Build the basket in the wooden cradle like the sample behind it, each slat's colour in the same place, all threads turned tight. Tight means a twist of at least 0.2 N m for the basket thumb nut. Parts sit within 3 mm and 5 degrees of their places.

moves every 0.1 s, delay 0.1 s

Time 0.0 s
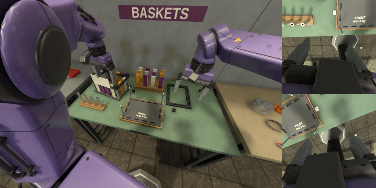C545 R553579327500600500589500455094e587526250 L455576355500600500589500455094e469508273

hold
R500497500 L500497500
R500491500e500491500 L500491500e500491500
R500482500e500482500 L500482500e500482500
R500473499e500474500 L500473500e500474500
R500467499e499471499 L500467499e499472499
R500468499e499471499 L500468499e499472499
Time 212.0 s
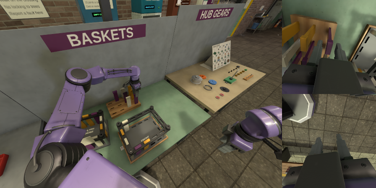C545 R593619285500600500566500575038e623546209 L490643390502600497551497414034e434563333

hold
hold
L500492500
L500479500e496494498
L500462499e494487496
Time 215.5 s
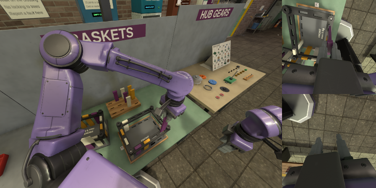C545 R593619285500600500566500575038e623546209 L532605311500600500551500414013e451528317

L500526501
L500536500e510513510
L500547500e513518513
L500557499e517522515
L499560500e519524514
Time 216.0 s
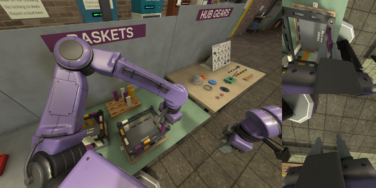C545 R593619285500600500566500575038e623546209 L533619311500600500551500414013e454532320

L499553500e517521511
L499543500e514518508
L500533499e512514506
L500525499e510511504
L500516500e506507503
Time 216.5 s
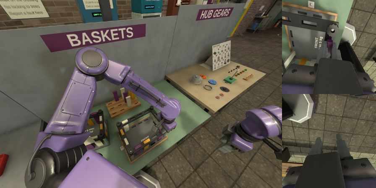C545 R593619285500600500566500575038e623546209 L533640311500600500551500414013e462541325

Le503504501
hold
hold
hold
L500500500500500500517
hold
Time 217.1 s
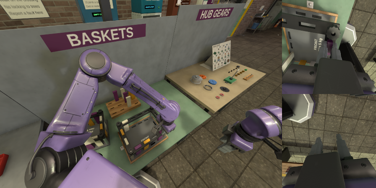C545 R593619285500600500566500575038e623546209 L533642311500600500551500414013e462542325

hold
hold
L499497500500500500504
L497486503
L493473508
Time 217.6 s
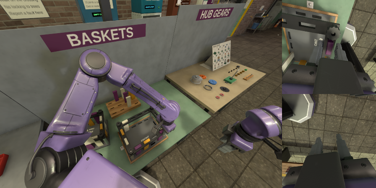C545 R593619285500600500566500575038e623546209 L532641311500600500551500414034e462541325

L483467520e468489499
L471469533e456494502
L461480546e449503505
L456491552e449509505
L454499555e451514504
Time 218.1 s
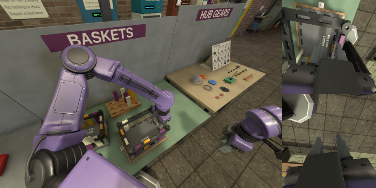C545 R593619285500600500566500575038e623546209 L523630323501600500551499414034e445540326

L453503555e454515502
L453504555e457516500
L453504555e461518499
L453504556e465518498
L453504556e469518497
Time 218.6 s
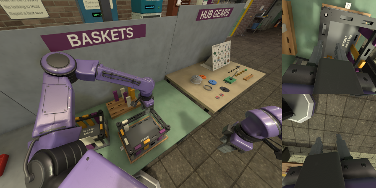C545 R593619285500600500566500575038e623546209 L504631346501600499551499414034e426547326

L454504556e474517497
L453504555e478518498
L454503555501499501500
L455503554
L460503548
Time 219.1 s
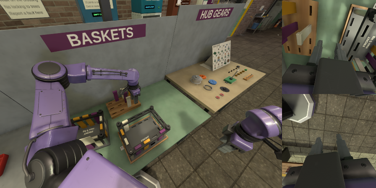C545 R593619285500600500566500575038e623546209 L487632366501600499551499414034e418553325

L467503538
L479502524
hold
hold
hold
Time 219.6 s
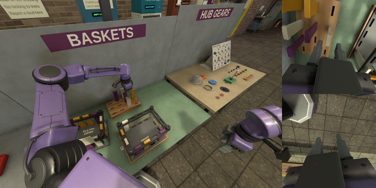C545 R593619285500600500566500575038e623546209 L475634381500600500551500414034e416556325

hold
hold
L500510500499501499500
L501520500498501499500e502512505
L500526500498501499500e503513506
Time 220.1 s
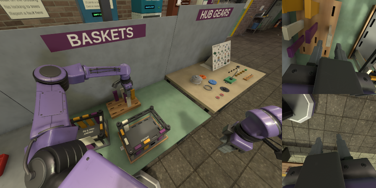C545 R593619285500600500566500575038e623546209 L475636381501600499551499414034e417557326

L500525501
L500518500499500499500
hold
hold
hold
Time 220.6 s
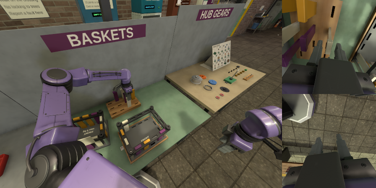C545 R593619285500600500566500575038e623546209 L475643381501600497550497414034e417560327

L500500500500500500466
hold
hold
hold
L500498500
L500487500
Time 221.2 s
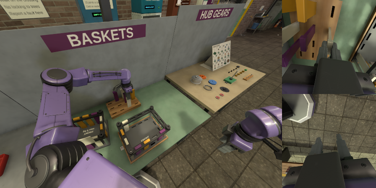C545 R593619285500600500566500575038e623546209 L475643381502600497550497414013e417560327

L500473500
L500458500
L502448498
L510446491e498482492
L520449482501500501500e501481493
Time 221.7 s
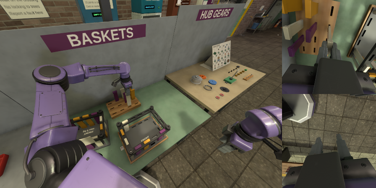C545 R593619285500600500566500575038e624546209 L476627380502600498551497414013e416554324

L530456473
L538463466
L542469462
L544472460
L544474460500500500500e521477496
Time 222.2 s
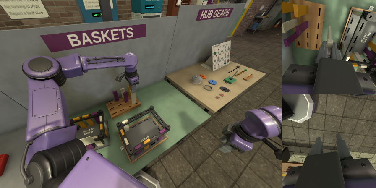C545 R593619285500600500566500575038e623546209 L490612367501600499550499414013e420545322

L544475460501500500500e523479496
L543477460e525480496
L541481462e526481496
L534491469500500500500e522486498
L524501478e517492500
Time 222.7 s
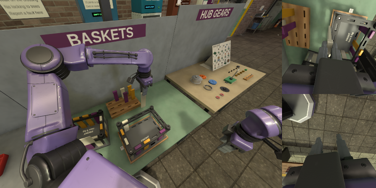C545 R593619285500600500566500575038e623546209 L508603351500600500551500414013e430536321

L513505488e509498501
hold
hold
hold
hold
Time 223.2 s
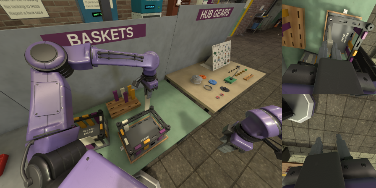C545 R593619285500600500566500575038e623546209 L511604348500600500550500414013e433535321

hold
L500507500
L499514500
L499521500
L499525500
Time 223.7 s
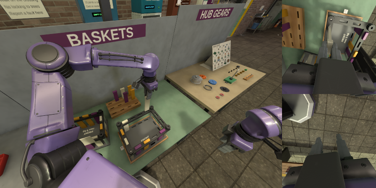C545 R593619285500600500566500575038e623546209 L511608348500600500551500414013e433536322

L500536500
L500547500e505518513
L500557499e507522515
L500560500e508524515
L500554500e508522513
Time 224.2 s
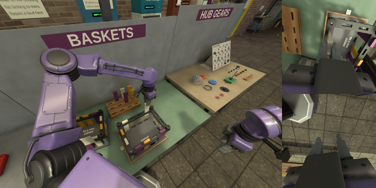C545 R593619285500600500566500575038e623546209 L511627348500600500551500414013e435543326

L500543500
L500532499
L500525499
L500516500
L500508500
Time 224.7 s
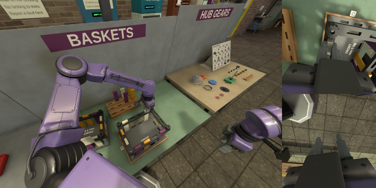C545 R593619285500600500566500575038e623546209 L511641348500600500550500414013e438549330

hold
hold
L499500500500500500517
hold
L500500500
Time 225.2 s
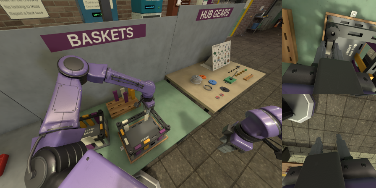C545 R593619285500600500566500575038e623546209 L511642348500600500550500414030e438549330

hold
L500498500500500500504
L498487503
L496475508
L489468521e487494495
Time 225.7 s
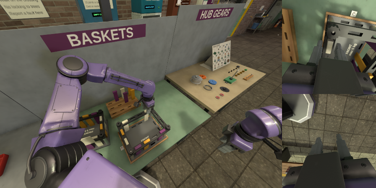C545 R593619285500600500566500575038e623546209 L510640349500600500550500414034e438549329

L482470534e483499496
L475480547e484506499
L471491554e488511502
L468500558e492514504
L468503560e496516506
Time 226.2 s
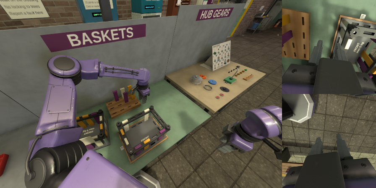C545 R593619285500600500566500575038e623546209 L501631367501600499550499414034e431550328

L468504560e501517507
L468504560e505518508
L468505560e510519508
L469505558e515519509
L473504551e516519508
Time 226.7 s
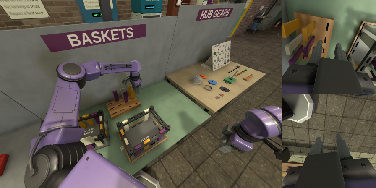C545 R593619285500600500566500575038e623546209 L489632390501600499550499414034e432556331

L479503540
L487502525
hold
hold
hold
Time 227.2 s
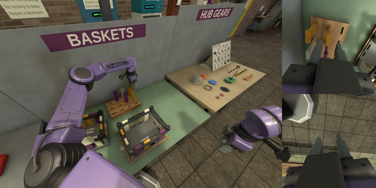C545 R593619285500600500566500575038e623546209 L482633403500600499550499414034e438562333

hold
L500510501499499500500
L499520501498499499500
L499527501
L500526500
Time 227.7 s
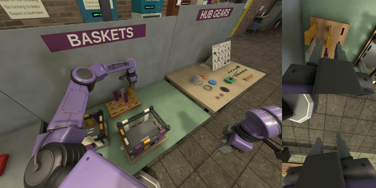C545 R593619285500600500566500575038e623546209 L482638403501600498551498414034e439564334

L500518500
hold
hold
hold
L500500500500500500466
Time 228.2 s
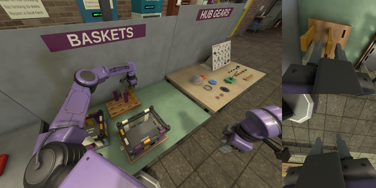C545 R593619285500600500566500575038e623546209 L482643403501600498551498414034e440566335

hold
L500500500
hold
L500498500
L500486500
L500470499
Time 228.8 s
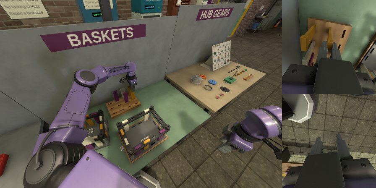C545 R593619285500600500566500575038e623546209 L482643403501600498551498414013e440566335

L501452498
L503441496500502500500e494477494
L508441490500508500500
L513447482500516500500
L517457476500521500500
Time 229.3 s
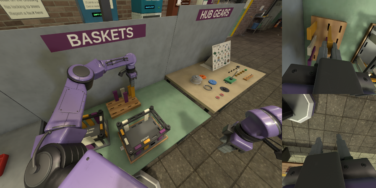C545 R593619285500600500566500575038e623546209 L484623401501600498547498412013e437557332

L520464472500524500500
L522471469500524500500
L523474468500524500500
L524477467500524500500e496490495
L525478467500525500500
